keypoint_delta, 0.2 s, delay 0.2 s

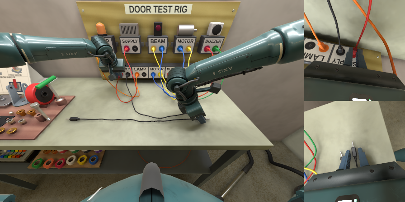R 197 319 277, 58 81 1, 0 1 -100, 24. L -186 264 541, 0 82 58, -100 1 0, 11. Base. Head 0 40. Camera 334, 0 64 77, 100 0 0

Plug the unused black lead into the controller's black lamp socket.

R501501501498502476498502524 L499501507511500501489500501 B500500500 E500500
